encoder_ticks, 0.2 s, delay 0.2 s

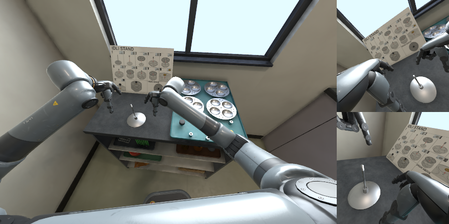R joints 35 22 -39 104 39 -72 40, 571 53 66, -17 34 -92, 92 40 -3, 65, tips 17 -8 123, 29 103 124, 6 44 75, -13 40 66. L joints 25 63 -20 134 49 -86 55, 529 211 174, -1 -7 -100, -100 2 0, 71, tips 17 13 122, 29 -105 124, 6 -43 75, -13 -40 67. Torso joints 654. Base. Head -5 50. Camera 127 -7 544, 64 -6 -77, -9 -100 0
2450,2294,1609,3227,2488,1234,2509,65,17,-8,123,29,103,124,6,44,75,-13,40,66,2331,2770,1824,3569,2602,1074,2670,71,17,13,122,29,-105,124,6,-43,75,-13,-40,67,654,0,0,2048,1989,2617

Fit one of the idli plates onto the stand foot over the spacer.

2347,2390,1690,3318,2447,1210,2559,71,17,-13,122,29,106,124,6,44,75,-13,40,66,2475,2633,1661,3491,2520,1054,2755,71,17,13,122,29,-105,123,6,-44,76,-13,-40,67,654,0,0,2048,1989,2617
